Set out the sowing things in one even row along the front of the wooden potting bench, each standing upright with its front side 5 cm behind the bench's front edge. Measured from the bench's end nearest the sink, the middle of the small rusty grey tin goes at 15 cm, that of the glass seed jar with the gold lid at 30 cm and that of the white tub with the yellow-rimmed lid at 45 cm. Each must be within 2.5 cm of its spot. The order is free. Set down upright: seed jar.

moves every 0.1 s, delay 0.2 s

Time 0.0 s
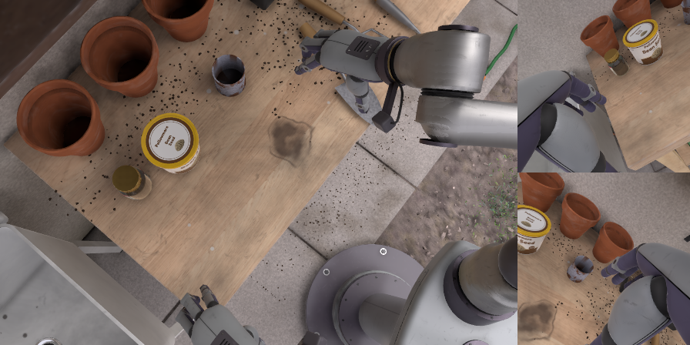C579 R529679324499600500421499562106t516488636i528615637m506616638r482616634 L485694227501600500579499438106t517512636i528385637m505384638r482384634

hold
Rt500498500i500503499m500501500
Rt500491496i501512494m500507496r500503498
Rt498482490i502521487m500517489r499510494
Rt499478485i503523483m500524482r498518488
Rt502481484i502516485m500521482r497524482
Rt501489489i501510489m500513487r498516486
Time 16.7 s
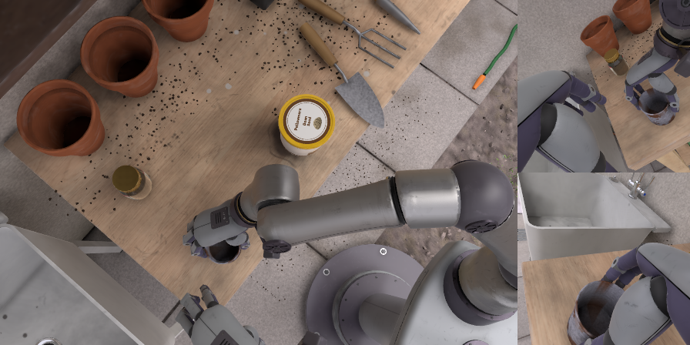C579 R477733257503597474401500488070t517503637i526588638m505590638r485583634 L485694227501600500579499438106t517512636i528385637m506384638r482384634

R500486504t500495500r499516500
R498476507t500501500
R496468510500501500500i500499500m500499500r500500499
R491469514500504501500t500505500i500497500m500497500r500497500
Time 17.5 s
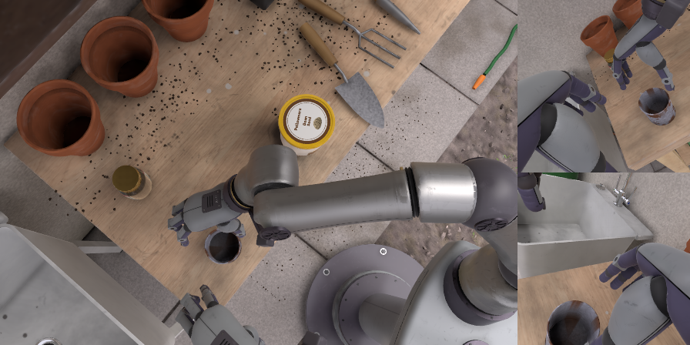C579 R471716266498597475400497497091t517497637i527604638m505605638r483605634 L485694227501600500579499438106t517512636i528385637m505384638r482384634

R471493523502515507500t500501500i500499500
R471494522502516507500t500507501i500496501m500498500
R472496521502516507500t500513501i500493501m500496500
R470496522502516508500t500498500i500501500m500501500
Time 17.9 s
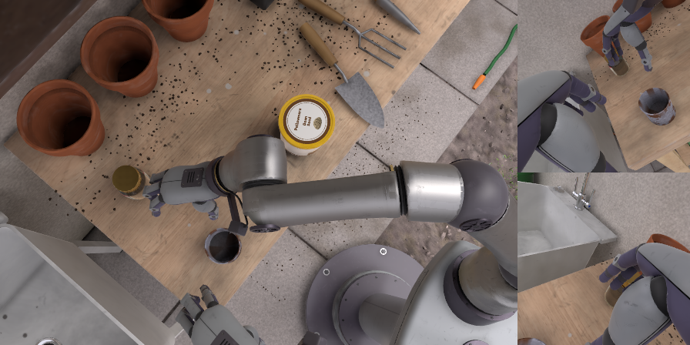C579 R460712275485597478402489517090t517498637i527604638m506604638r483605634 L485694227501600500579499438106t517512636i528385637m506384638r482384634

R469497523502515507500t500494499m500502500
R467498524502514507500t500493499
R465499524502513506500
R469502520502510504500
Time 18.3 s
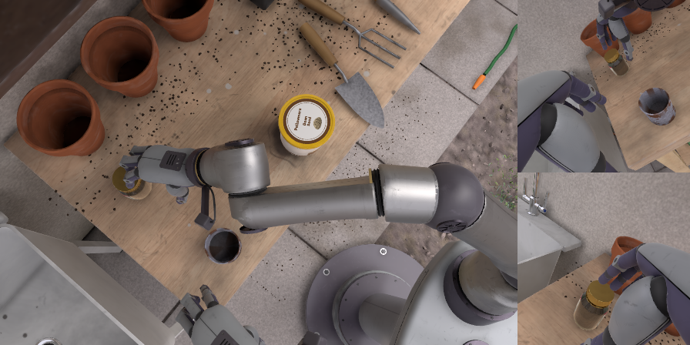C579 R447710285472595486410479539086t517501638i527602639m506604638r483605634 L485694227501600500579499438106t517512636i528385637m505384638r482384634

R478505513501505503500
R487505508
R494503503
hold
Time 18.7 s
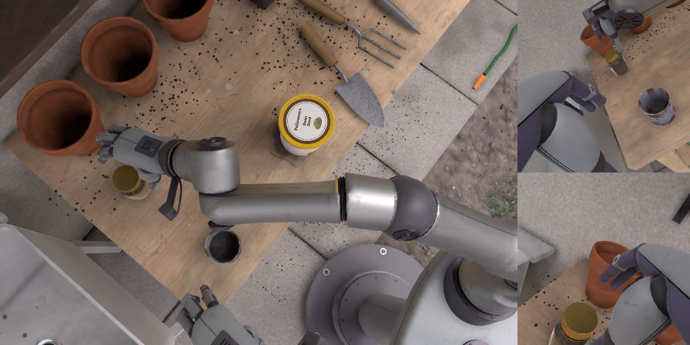C579 R433710294464593492418473551089t517499637i527603639m505604638r483605634 L485694227501600500579499438106t517512636i528385637m505384638r482384634

hold
R499508498
R498518497t500501500i500499500m500497500r500498500
R497529495t500504500i500497500m500495500r500496500
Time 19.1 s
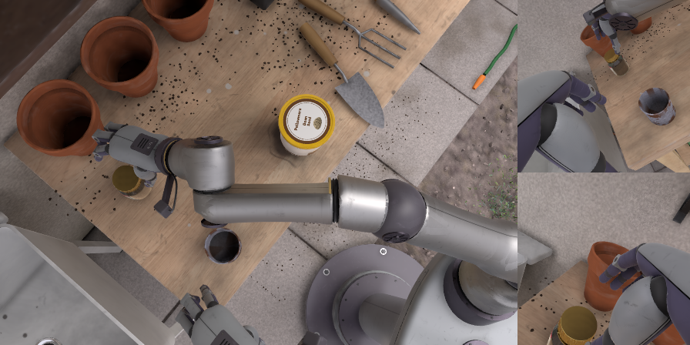C579 R433711295464593492418472551089t517499637i527603639m505604638r483605634 L485694227501600500579499438106t517512636i528385637m505384638r482384634

R496533493r500496500
R496531493t500503500i500497500m500495500r500496500
R497524495t500503500i500497500m500495500r500495500
R497516496t500503500m500495500
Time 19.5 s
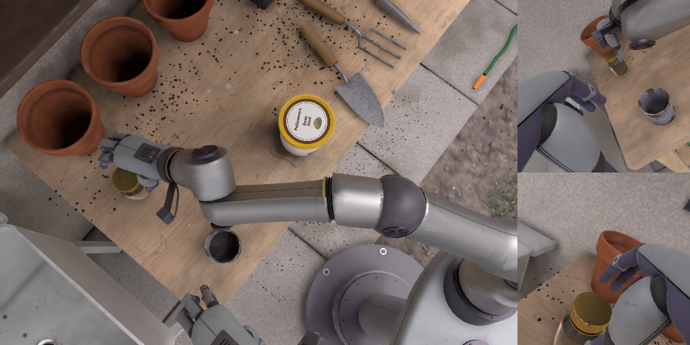C579 R431724292464593492418472551081t517502637i527601638m506600638r484601634 L485694227501600500579499438106t517512636i528385637m506384638r482384634

R498510497t500503500i500497500m500495500r500495500
R499506499t500503500i500497500m500495500r500495500
R500502500t500503500m500495500r500495500
Rt500503500i500497500m500495500r500495500
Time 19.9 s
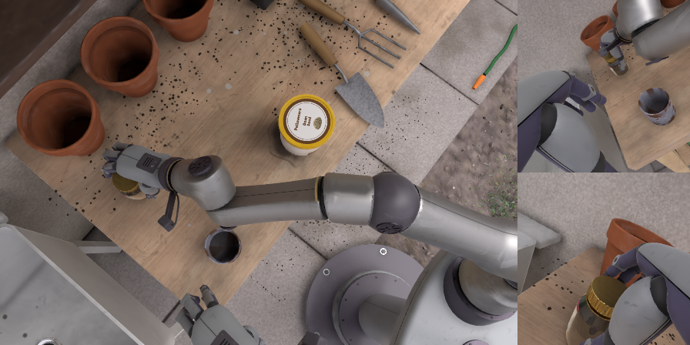C579 R430730291464593492418472551073t517506637i527597638m505593638r484595634 L485694227501600500579499438106t517512636i528385637m506384638r482384634

Rt500503500i500497500m500495500r500495500
Rt500503500m500501500r500495500
Rt500503500i500497500m500502500r500495500
Rt500504500i500497500r500495500
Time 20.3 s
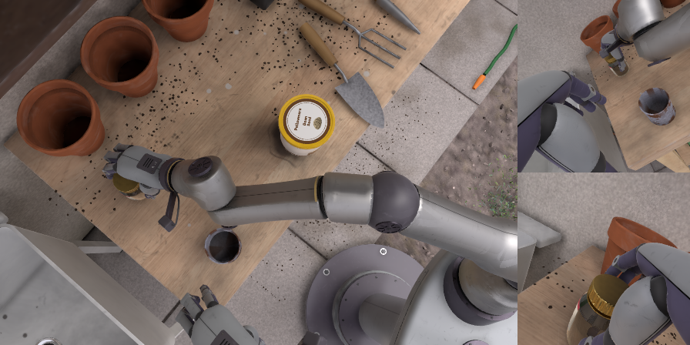C579 R430730291464593492418472551066t517509637i526594638m506589638r485590634 L485694227501600500579499438106t517512636i528385637m505384638r482384634

Rt500499500i500497500r500495500
Ri500496500r500495500
Ri500496500r500495500
Ri500495500r500494500
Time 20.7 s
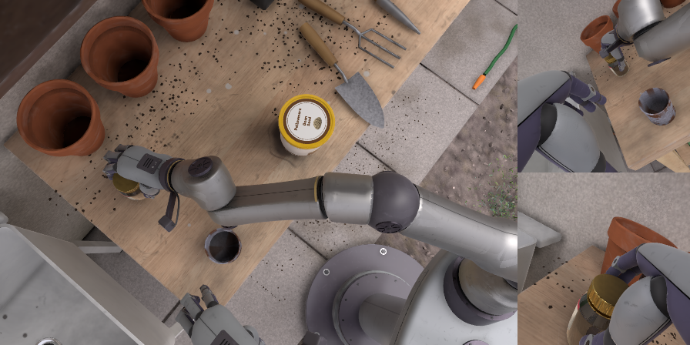C579 R430730291464593492418472551064t517510637i526591638m505590638r485583634 L485694227501600500579499438106t517512636i528385637m506384638r482384634

Rt500506499i500498499m500498499r500505500
Rt500514499i500495499m500496499
Rt501519498i499492499m500494499
Ri499491499
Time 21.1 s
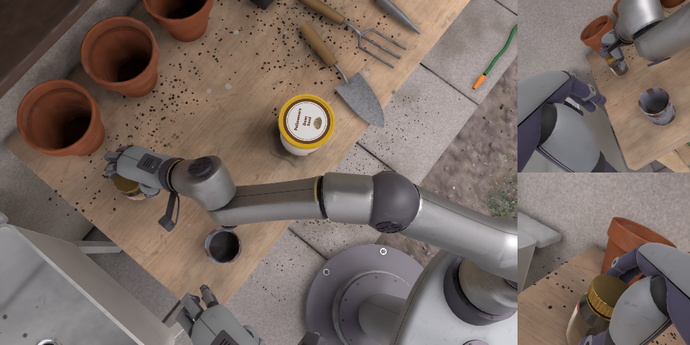C579 R430730291464593492418472551062t517510637i526587638m505590638r486579634 L485694227501600500579499438106t517512636i528385637m505384638r482384634

Rt501518498i499487499m500491499r500497500
Rt501518498
hold
hold
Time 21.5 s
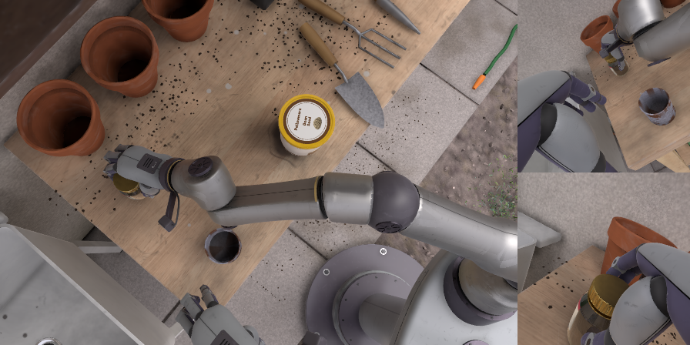C579 R430730291464593492418472551057t516514637i526586638m505588638r485583634 L485694227501600500579499438106t517512636i528385637m505384638r482384634

R507494500500501500500
R516488500
R528482499500502500500
R540482498500503500500
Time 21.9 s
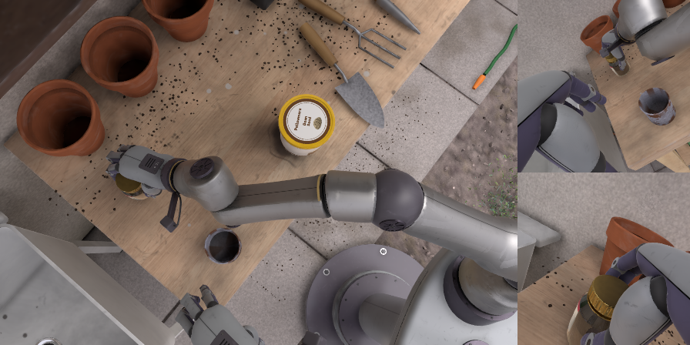C579 R432729291464593492419472551057t516513637i526586638m505587638r485582634 L485694227501600500579499438106t517512636i528385637m506384638r482384634

R549484497500504500500
R554490497500505499500
R554495497499506499500t502520497
R556497497499507499500
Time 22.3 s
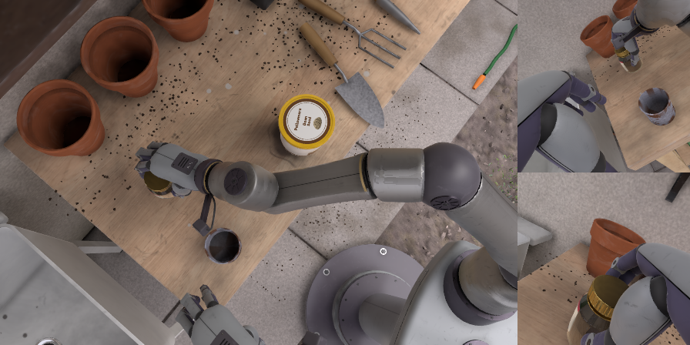C579 R450722290463593495422472556057t516513637i526586638m506587638r485582634 L485694227501600500579499438106t517512636i528385637m506384638r482384634

R556499497500507499500
R554500497500506499500
R555501497500506499500
R553502497500506499500
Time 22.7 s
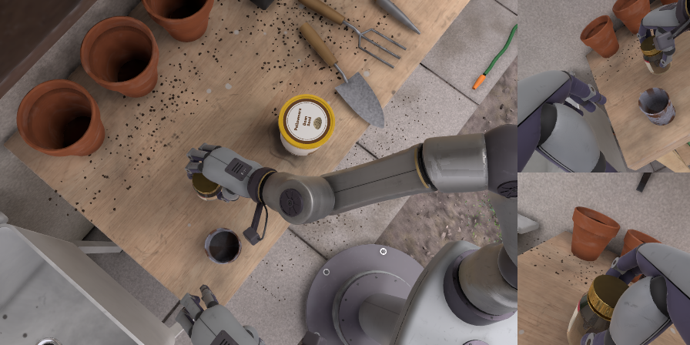C579 R477721289462593499429472564057t516513637i526586638m506587638r485582634 L485694227501600500579499438106t517512636i528385637m506384638r482384634

R550507497500505499500
R544512498500504499500
R531516499500503499500
R517517500
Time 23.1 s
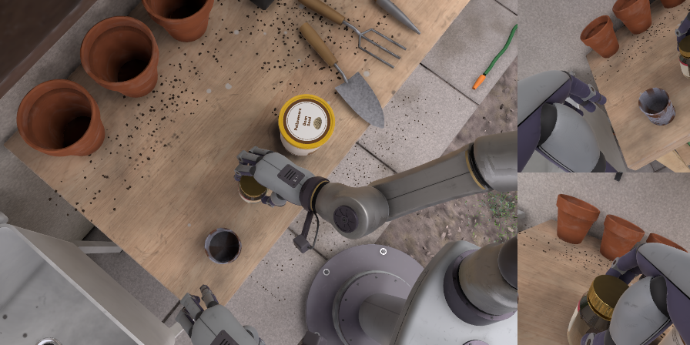C579 R496723287462593501433472569057t516513637i526586638m506587638r485582634 L485694227501600500579499438106t517512636i528385637m506384638r482384634

R506516500
R502512501
R500506501
hold
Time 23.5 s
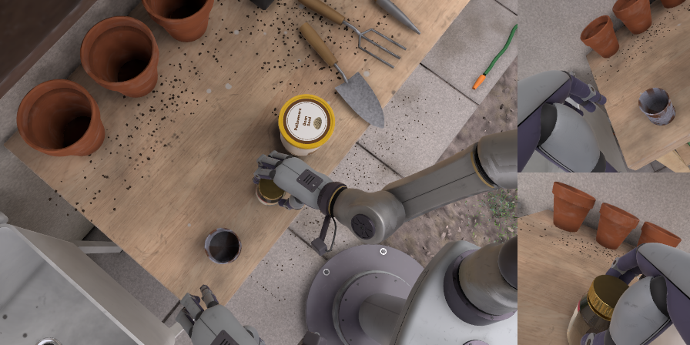C579 R503730287463593502435472570057t516513637i526586638m505587638r485582634 L485694227501600500579499438106t517512636i528385637m506384638r482384634

hold
Rt501510499i500494499m500496499
R500501500t501500500i500499500m500501500
Rt500499500i500501500r500501500
Rt500499500i500501500m500502500r500502500
Rt500498500i500502500m500502500r500503500
R500499500t500497500i500502500m500503500r500504500
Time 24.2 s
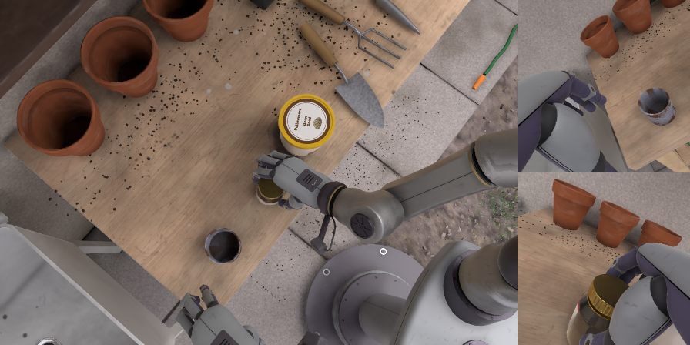C579 R503731287463593502434472570060t517511637i526588638m506589638r485582634 L485694227501600500579499438106t517512636i528385637m506384638r482384634

R501492501t499493500i501510500m500507500r499512500
R503483503t499489500i502516499m500512500r498519500
R506473505t500490500i501514500m500511500r498517500
R508464506t500494500i501506500m500507500
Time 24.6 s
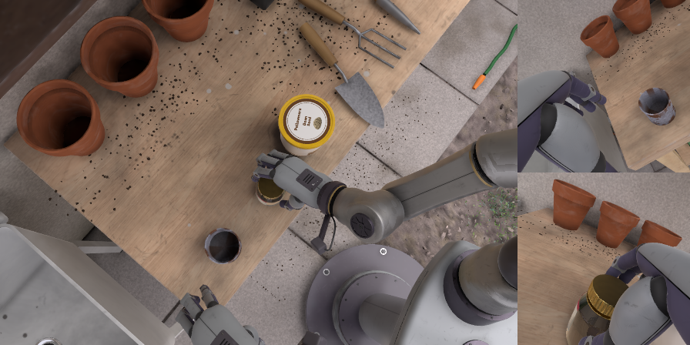C579 R504728288463593502434472570072t517506637i526595638m505595638r485591634 L485694227501600500579499438106t517512636i528385637m506384638r482384634

R511457505
R515455503
R520456498
R524459493
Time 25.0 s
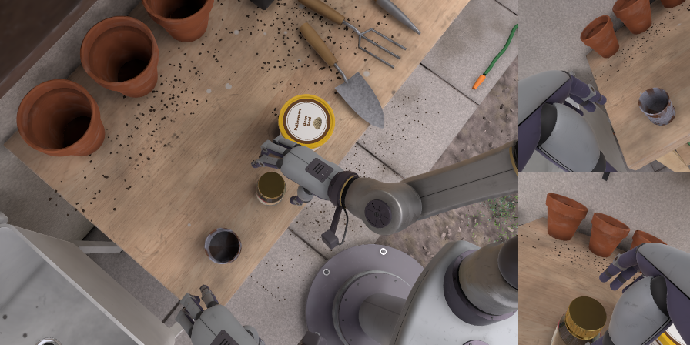C579 R507715290463593502434472570089t517498637i527605638m505604638r483605634 L485694227501600500579499438106t517512636i528385637m506384638r482384634

R527464489
R527471488
R522481490
R516490493
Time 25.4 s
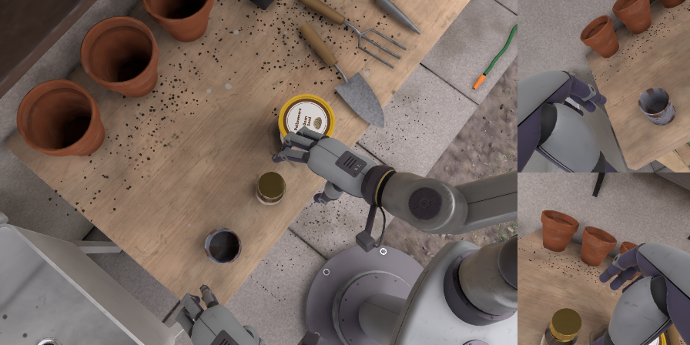C579 R519694287462593502435472570089t516498637i527604638m505604638r483605634 L485694227501600500579499438106t517512636i528385637m506384638r482384634

R508496496
R502499499
hold
hold
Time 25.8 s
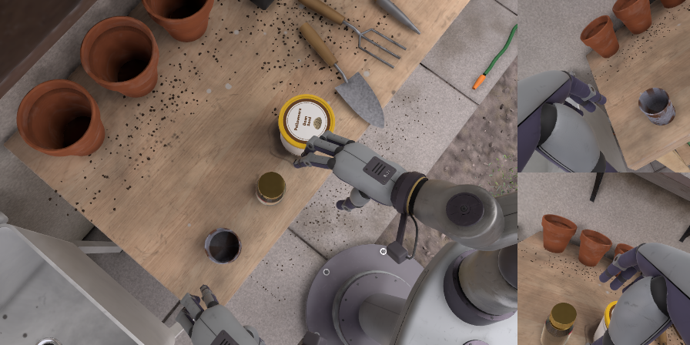C579 R525690284463593502434472570089t516498637i527604638m506604638r483605634 L485694227501600500579499438106t517512636i528385637m506384638r482384634

R500500500
hold
hold
hold
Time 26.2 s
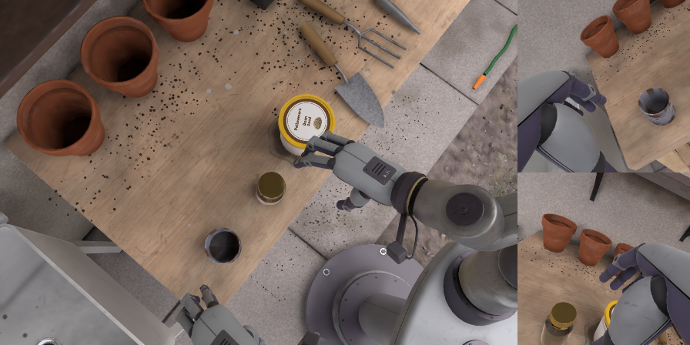C579 R525690284463593502434472570089t516498637i527604638m506604638r483605634 L485694227501600500579499438106t517512636i528385637m505384638r482384634

hold
hold
hold
hold
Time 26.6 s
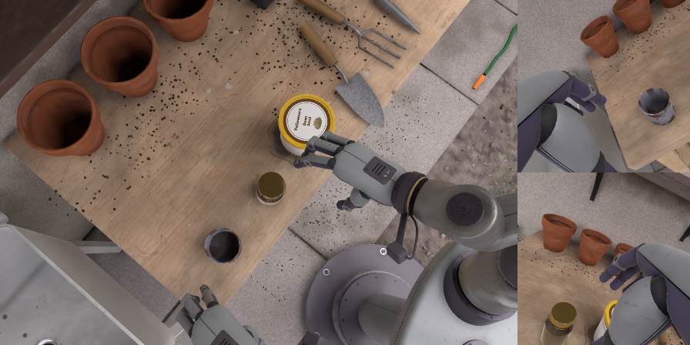C579 R525690284463593502434472570089t516498637i527604638m506604638r483605634 L485694227501600500579499438106t517512636i528385637m505384638r482384634

done
